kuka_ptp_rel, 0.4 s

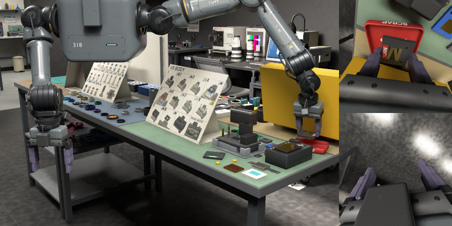R joints 25 -9 -30 83 15 -110 17, 511 -10 957, 0 0 -100, 0 -100 0, 94. L joints -6 108 -68 79 -33 19 -126, 64 798 951, -26 14 -96, -47 -88 0, 57. Torso joints 682. Base. Camera 1501 492 1393, -96 -15 -26, -15 99 -2

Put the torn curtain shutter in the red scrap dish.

L: PTP_REL {A1 -1.27, A2 -2.62, A3 1.24, A4 -3.04, A5 -0.13, A6 -0.25, A7 -2.56}
L: GRIP(46.7)
